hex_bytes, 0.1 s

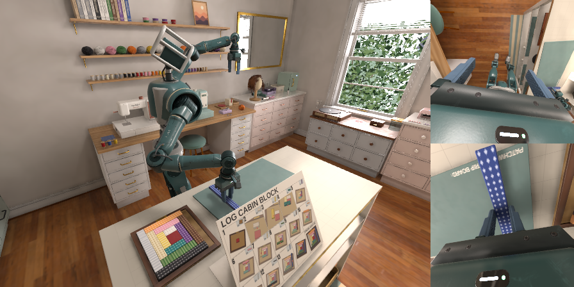R 54 636 705, 0 100 1, -79 1 -61, 29. L 130 170 1474, 0 100 0, 41 0 -91, 110. Base. Camera 1555, 0 45 89, 100 0 0

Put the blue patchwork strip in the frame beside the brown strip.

82B9717FE800800800CAF800800800800800800000800800800
